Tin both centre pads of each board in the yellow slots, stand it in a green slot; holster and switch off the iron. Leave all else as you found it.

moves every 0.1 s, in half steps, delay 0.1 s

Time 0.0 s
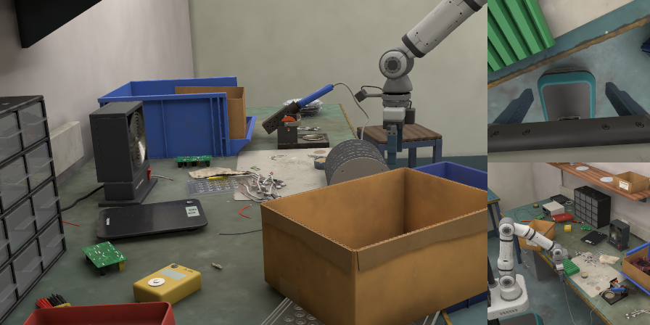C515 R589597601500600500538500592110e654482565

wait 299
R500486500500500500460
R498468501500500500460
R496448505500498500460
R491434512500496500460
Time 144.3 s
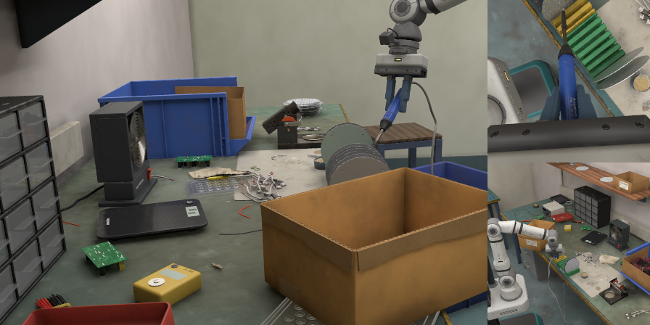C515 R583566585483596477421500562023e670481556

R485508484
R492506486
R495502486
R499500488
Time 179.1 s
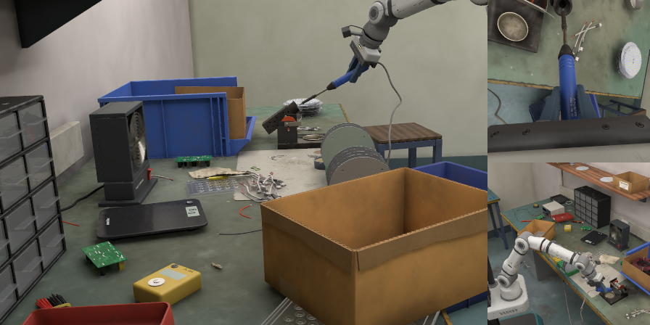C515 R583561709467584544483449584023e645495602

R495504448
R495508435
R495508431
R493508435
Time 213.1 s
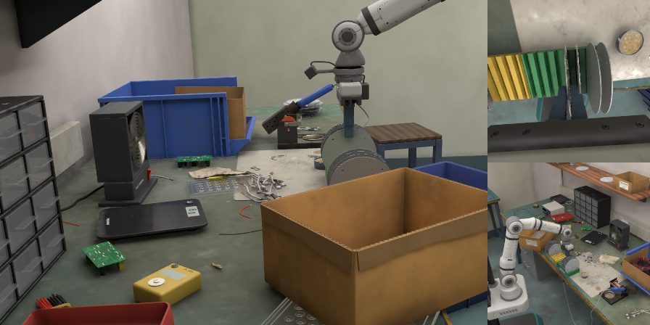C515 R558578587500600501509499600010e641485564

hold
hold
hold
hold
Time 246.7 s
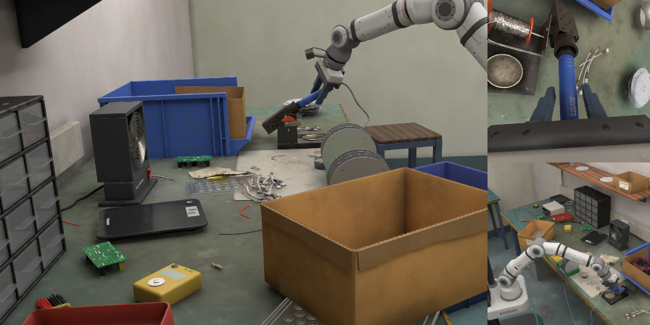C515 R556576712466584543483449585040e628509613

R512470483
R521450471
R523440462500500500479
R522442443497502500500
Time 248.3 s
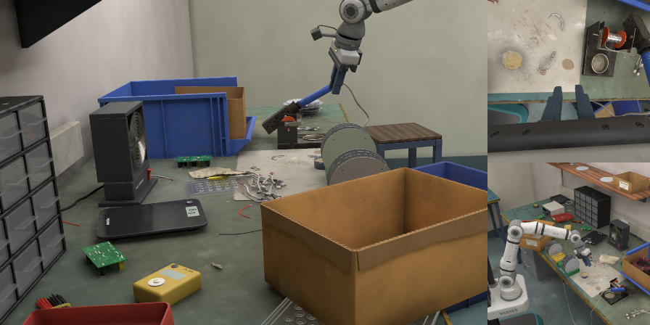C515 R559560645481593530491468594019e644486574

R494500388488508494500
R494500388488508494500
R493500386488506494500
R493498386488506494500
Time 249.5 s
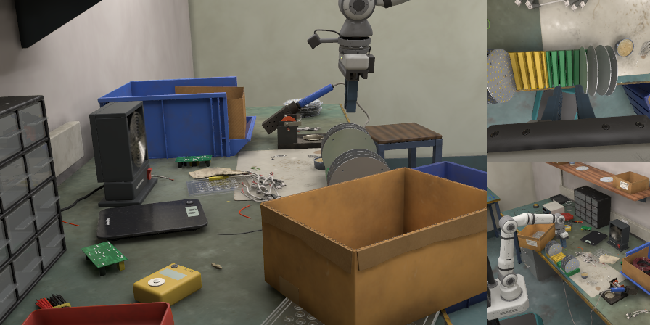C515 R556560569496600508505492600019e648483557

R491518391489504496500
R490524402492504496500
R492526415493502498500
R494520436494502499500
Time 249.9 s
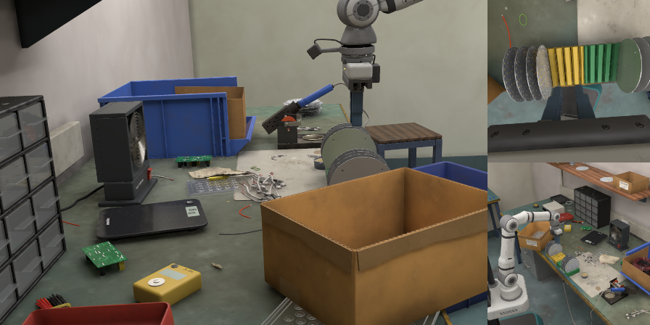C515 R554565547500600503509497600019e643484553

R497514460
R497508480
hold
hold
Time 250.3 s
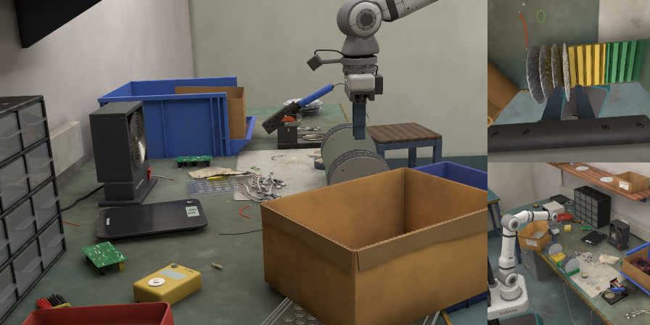C515 R553567539500600502509498600019e642485552

hold
hold
hold
hold
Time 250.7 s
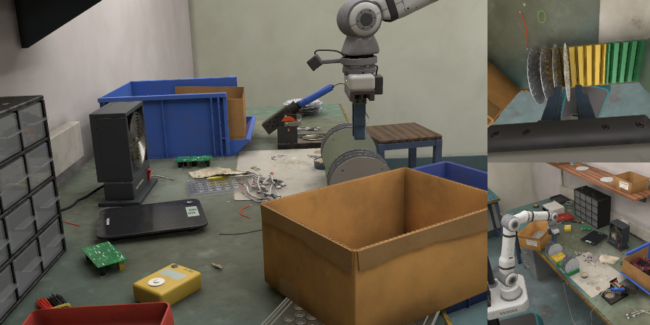C515 R553567539500600501509499600019e642485552

hold
hold
hold
hold
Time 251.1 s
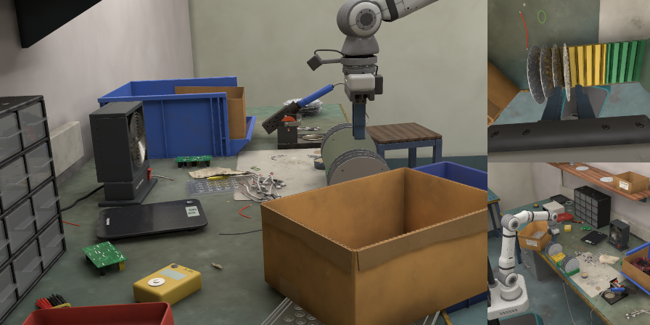C515 R553567539500600501509499600019e642485552

hold
R498512501
R498524501
R498530501
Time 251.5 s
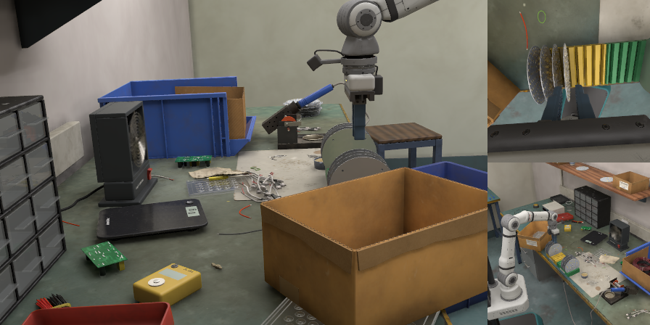C515 R553569539500600501509499600019e641485552

R500528500
R500526500
R500526500
R500524500
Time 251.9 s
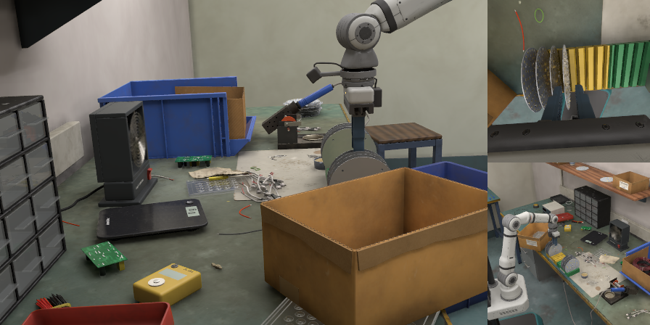C515 R553574539500600501509499600019e640485552

R500520500
R500510500
hold
hold
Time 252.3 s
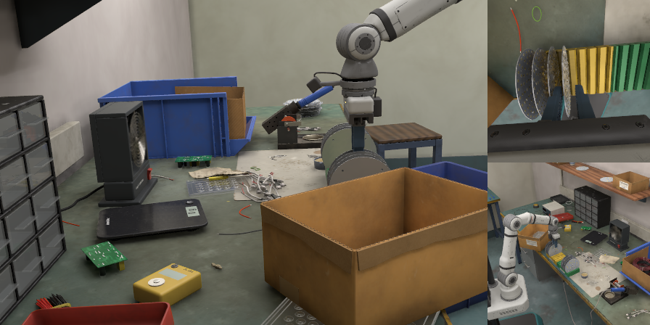C515 R553579539500600501509499600019e638486552

R501500502500500500481
hold
R500500500
hold
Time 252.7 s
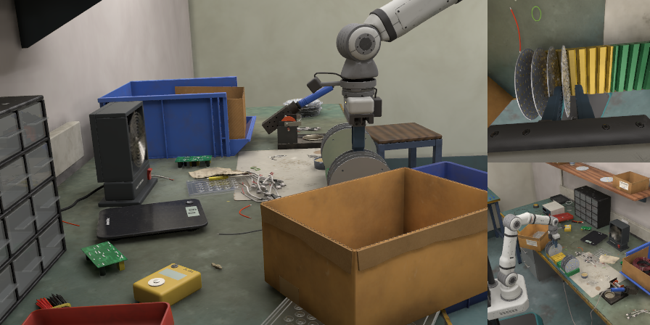C515 R553579539500600501509499600014e638486552

hold
hold
hold
hold
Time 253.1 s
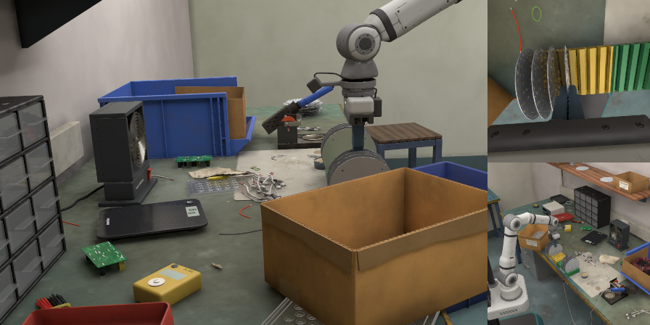C515 R553579539500600501509499600001e638486552

hold
hold
hold
R500484500
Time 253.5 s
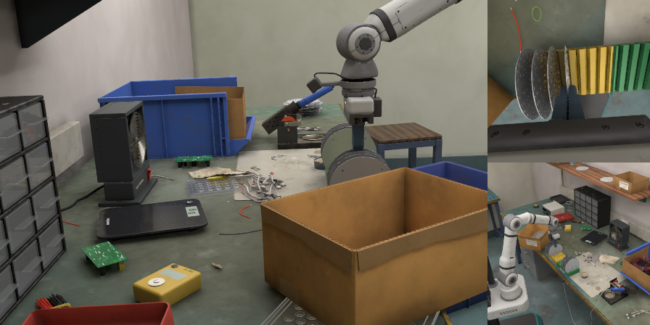C515 R553579539500600501509499600001e638486552

R500466500
R501448502
R501442507
R503454533
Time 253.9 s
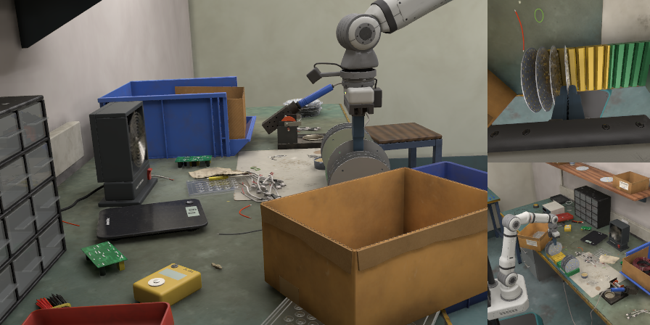C515 R553571539500600501509499600001e641485552

R506472561
R508486585
R510496601
R509498609
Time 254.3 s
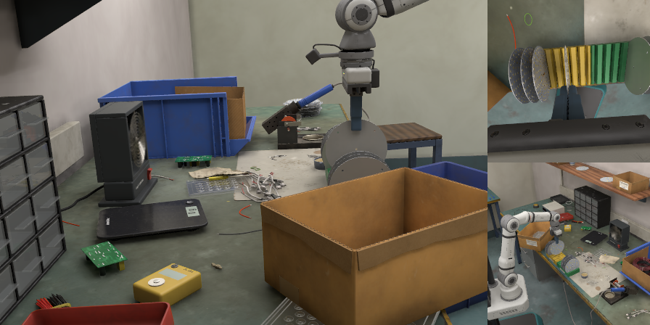C515 R554565551500600501509499600001e644484555

R510498608
R510500598
R508502585
R504510558
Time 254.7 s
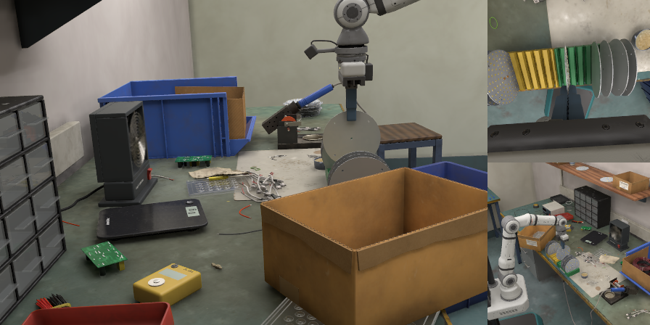C515 R556565574500600501509499600001e645484560

R502518529
R502514509
hold
R500500500
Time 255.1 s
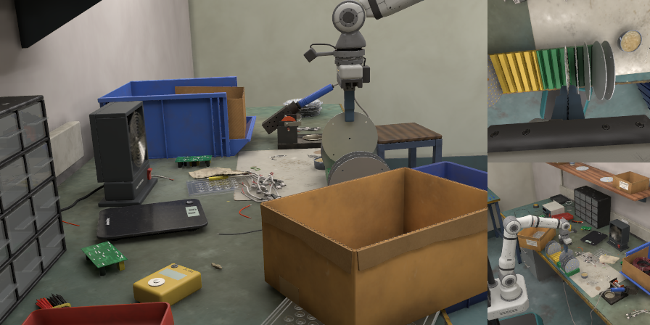C515 R557568582500600501509499600001e644484562

hold
hold
hold
hold
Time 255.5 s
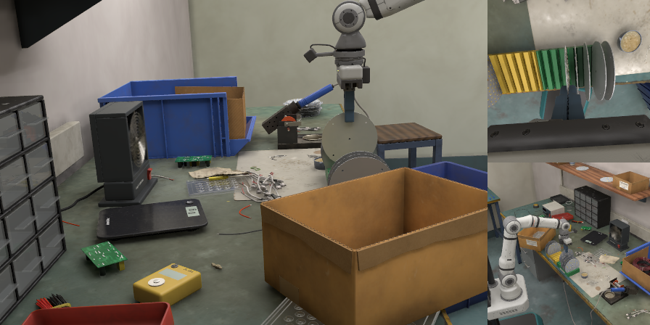C515 R557568582500600501509499600001e644484562

hold
hold
hold
hold
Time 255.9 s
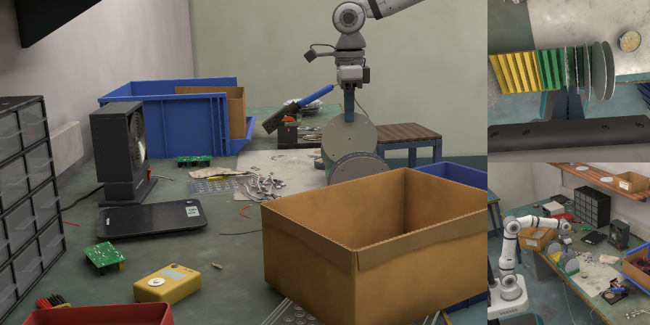C515 R557568582500600501509499600001e644484562

hold
R502508499
R502518499
R500526500
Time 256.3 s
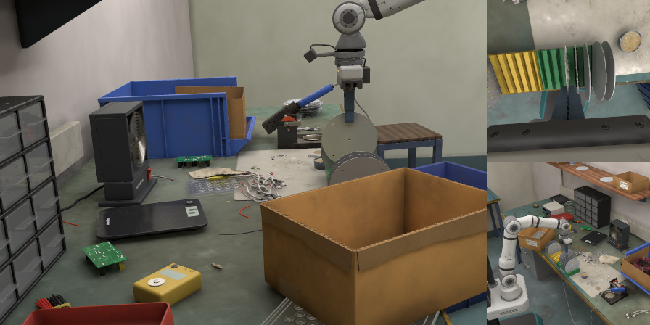C515 R557569582500600501509499600001e644484562

R500530500
R500530500
R500526500
R500520500
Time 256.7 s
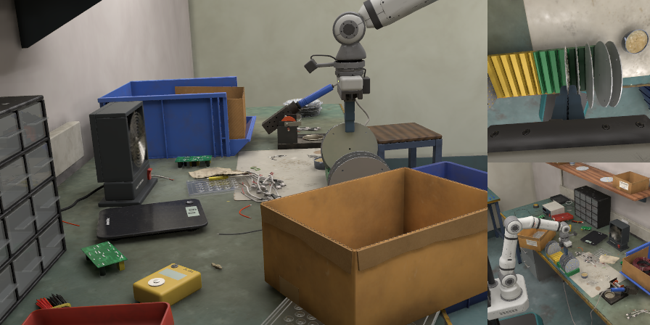C515 R557575582500600501509499600001e642485562

R500512500
R501506502
R501502502500500500513
hold
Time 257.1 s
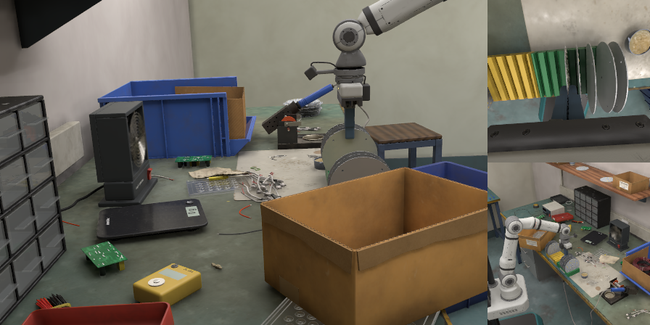C515 R557578582500600501509499600001e641485562

hold
hold
hold
hold
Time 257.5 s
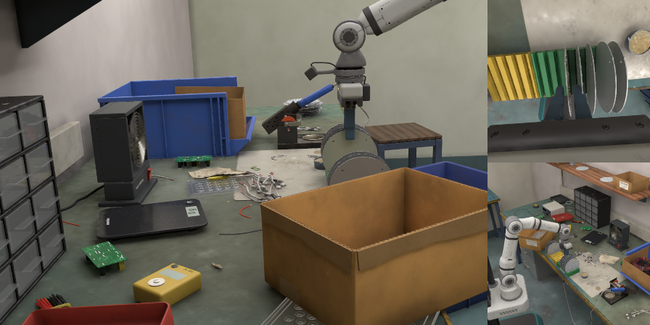C515 R557578582500600501509499600014e641485562

hold
hold
hold
hold
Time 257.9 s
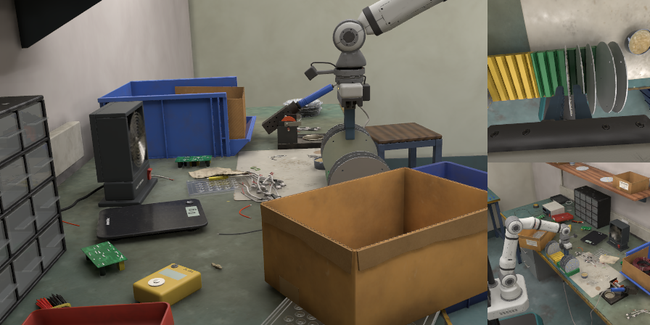C515 R557578582500600501509499600014e641485562

hold
R502484499
R500464500
R499442506
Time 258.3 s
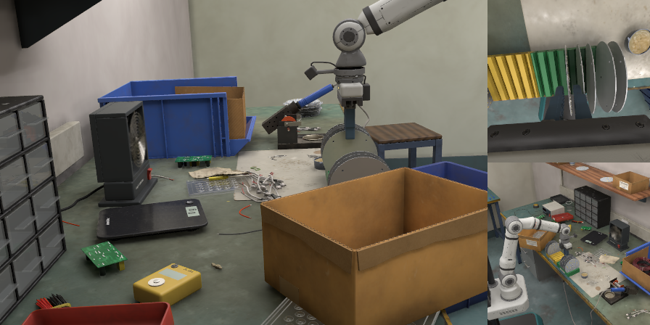C515 R557577582500600501509499600014e642485562

R499430518503498500528
R502440549507496502500
R504460580509494505500
R505480602511492507500
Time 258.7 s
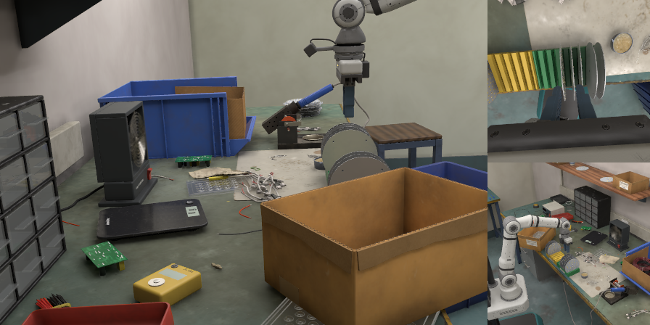C515 R557564587499600504508496600026e645484562

R506492609513492507500
R506498612515492506500
R504500613515490506500
R505500615515490506500
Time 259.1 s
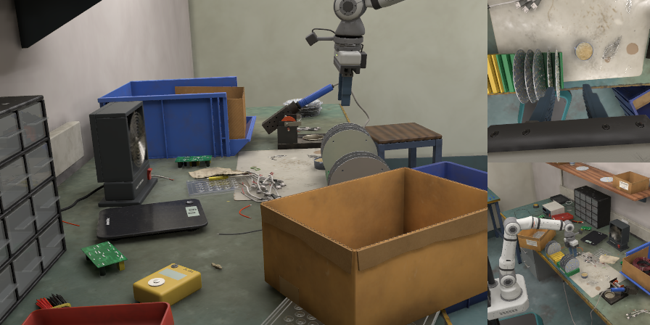C515 R559561612493599513501487599042e645484568

R505500615516490508500
R502498614515490509500
R504498613513492507500
R504500613515492506500
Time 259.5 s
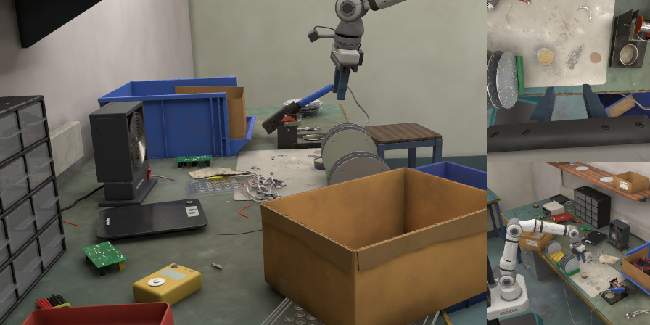C515 R560561634487597521496478597042e644485572

R504498613516490508500
R504498613515490509500
R504498613513492507500
R503498612515492506500
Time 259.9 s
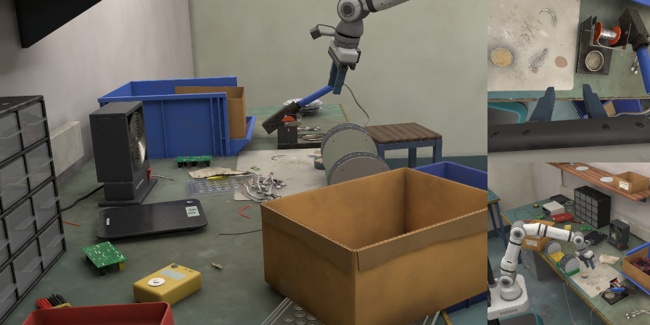C515 R561560658480593530490468594042e641488581

R503498612516490508500
R504498613515490509500
R504498610513492507500
R503498602513492507500
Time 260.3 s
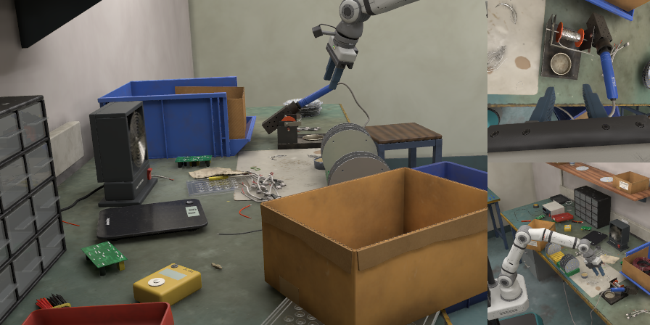C515 R562560682473589537486458590042e638492592

R503496586512492506500
R502498564509494505500
R502498542507498502500
R500498520504500502500
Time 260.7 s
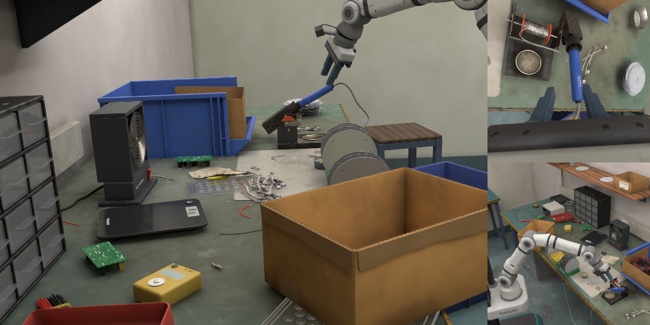C515 R562560702467584542483450585042e635499603

hold
hold
hold
hold
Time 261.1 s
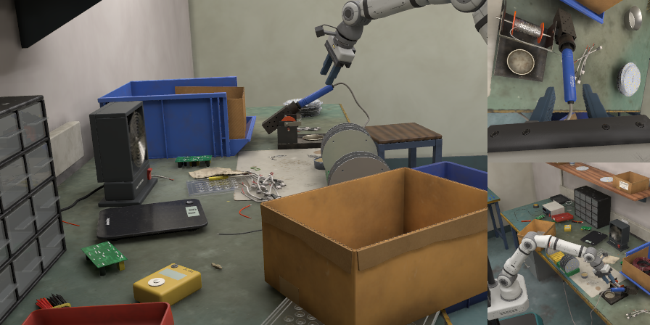C515 R562559703467584544483449585042e635499603

hold
hold
hold
hold
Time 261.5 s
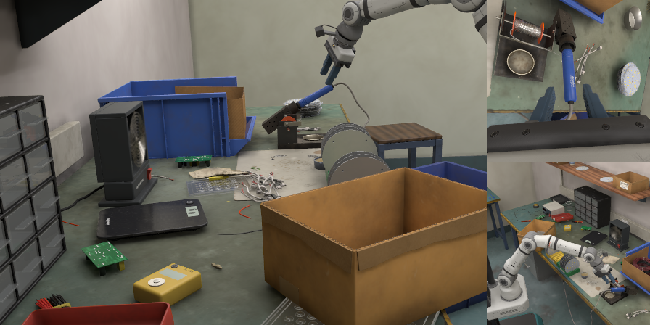C515 R562559703467584544483449585042e635499603

hold
hold
hold
hold
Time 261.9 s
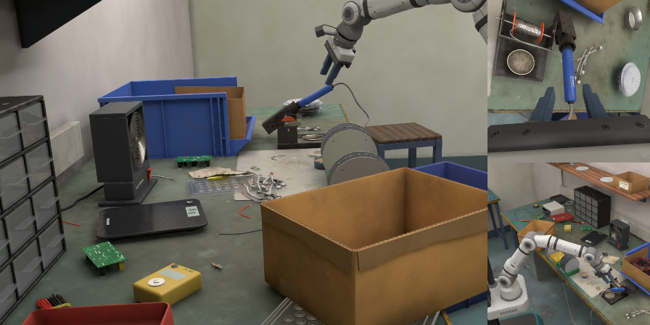C515 R562559703467584544483449585042e635499603

hold
hold
hold
hold
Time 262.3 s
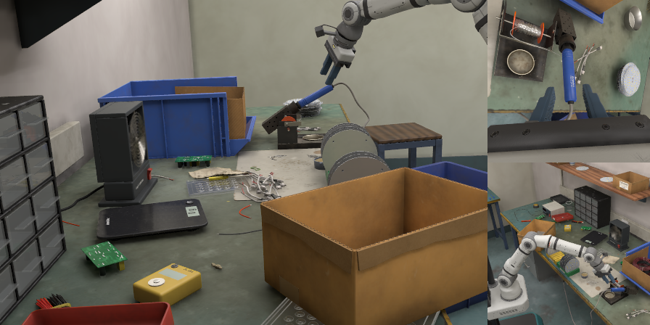C515 R562559703467584544483449585042e635499603

R500502500
R496510505
R491520512
R486534518
